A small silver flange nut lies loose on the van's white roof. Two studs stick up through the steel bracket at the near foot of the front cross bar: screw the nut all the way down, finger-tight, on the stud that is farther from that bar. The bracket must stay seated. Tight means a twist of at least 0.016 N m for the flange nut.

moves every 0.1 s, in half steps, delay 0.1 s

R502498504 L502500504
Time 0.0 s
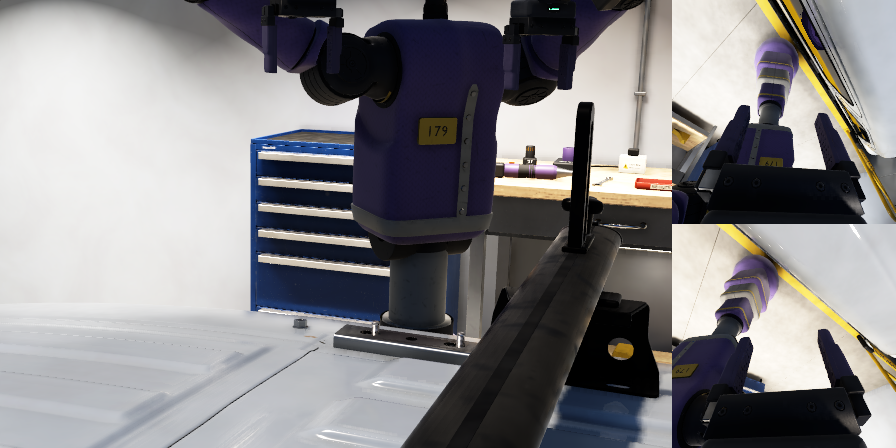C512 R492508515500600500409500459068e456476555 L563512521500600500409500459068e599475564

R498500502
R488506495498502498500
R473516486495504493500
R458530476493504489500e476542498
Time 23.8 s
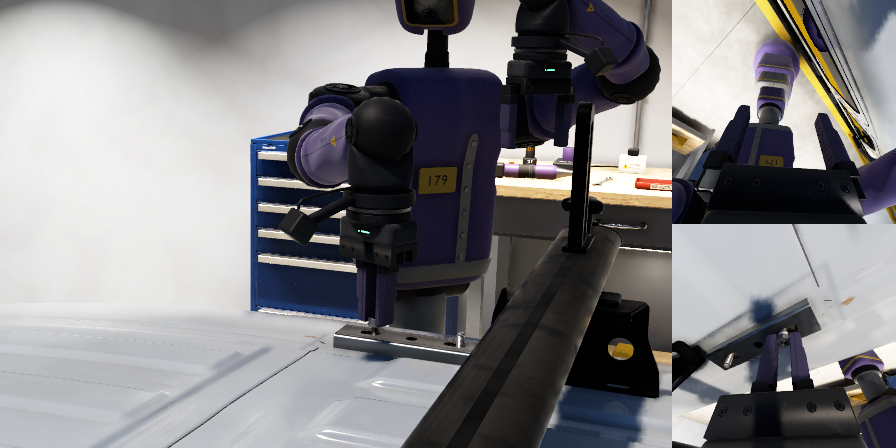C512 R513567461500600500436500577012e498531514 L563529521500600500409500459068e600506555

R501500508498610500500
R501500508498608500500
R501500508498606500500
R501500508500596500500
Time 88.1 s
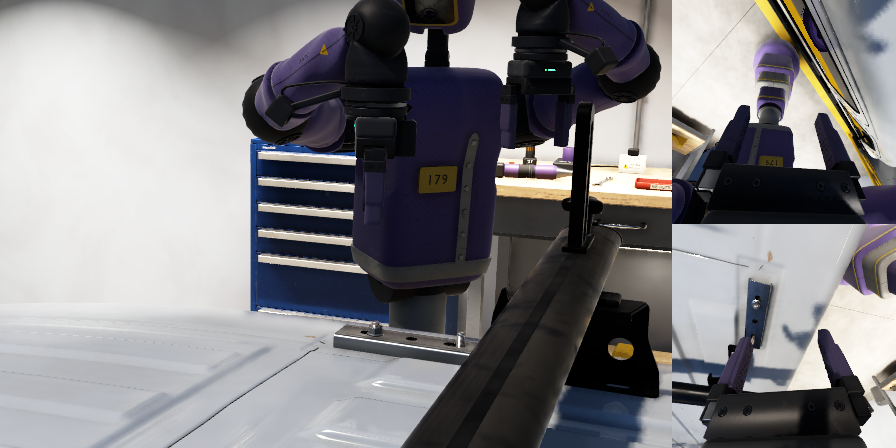C512 R512543473500600500500500600068e484518518 L563529521500600500409500459068e600506556

hold
hold
hold
hold
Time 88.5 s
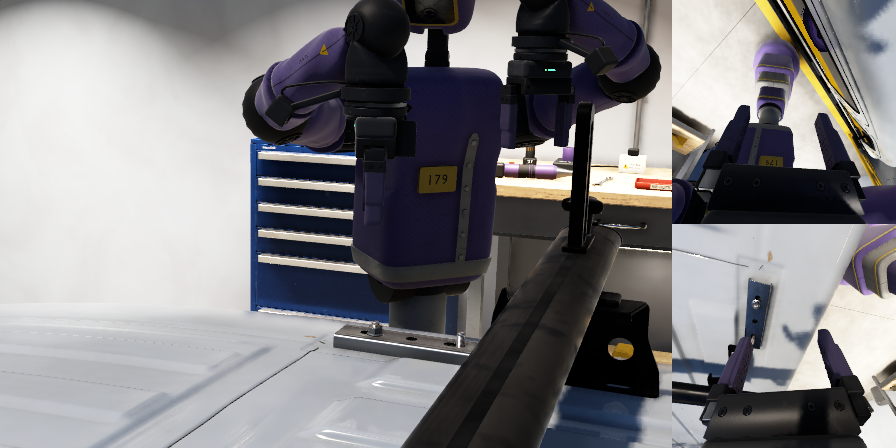C512 R512543473500600500500500600068e484518518 L563529521500600500409500459068e600506556

done
